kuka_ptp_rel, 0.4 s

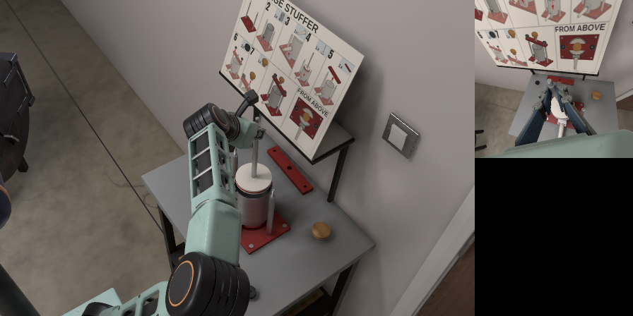R joints 52 38 104 113 106 -47 -125, 551 238 383, 65 30 -69, 42 -91 0, 13. Torso joints 326. Base. Camera 62 -400 1224, 37 53 -76, 83 -56 1

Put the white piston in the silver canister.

PTP_REL {A1 -0.23, A2 -0.49, A3 -1.76, A4 1.91, A5 -2.30, A6 2.15, A7 3.19}
GRIP(0.2)
